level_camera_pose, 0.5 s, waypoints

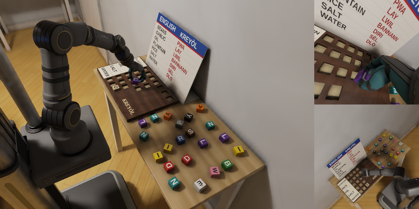R -105 669 875, -19 98 4, 98 19 5, 26, tips 12 21 104, 17 59 105, 3 59 105. Base. Camera 755, 0 69 72, 100 0 0
R474667469481598504598519505026t500500500i500500500m500500500 B500500500

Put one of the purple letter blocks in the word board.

R463669496474596507588521542011t501511497i500493498m500496499 B500499500
